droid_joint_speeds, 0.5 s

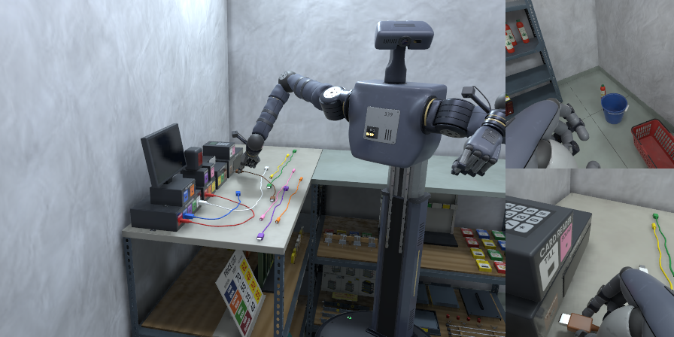R joints 56 112 -108 113 -138 74 8, 129 -693 37, 21 -43 -88, -89 -46 2, 7, tips 14 30 125, 16 59 126, 7 44 65, -10 42 58, -22 41 52. L joints 121 107 -96 133 -91 68 -121, 399 360 310, 17 -47 -86, -94 -34 0, 15, tips 17 -26 106, 17 -68 108, 7 -44 74, -10 -40 66, -21 -39 60. Torso joints 767. Base. Camera 1486 763 636, -67 -68 -29, -71 70 0

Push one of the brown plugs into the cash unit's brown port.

[0.00, -0.02, 0.01, -0.05, 0.03, 0.02, 0.00, 1.00, 0.000, 0.000, 0.000, 0.000, 0.000, 0.000, 0.000, 0.000, 0.000, 0.000, 0.000, 0.000, 0.000, 0.000, 0.000, 0.00, 0.00, 0.00, 0.00, 0.00, 0.00, 0.00, 0.84, 0.000, 0.000, 0.000, 0.000, 0.000, 0.000, 0.000, 0.000, 0.000, 0.000, 0.000, 0.000, 0.000, 0.000, 0.000, 0.000, 0.000, 0.000, 0.000]
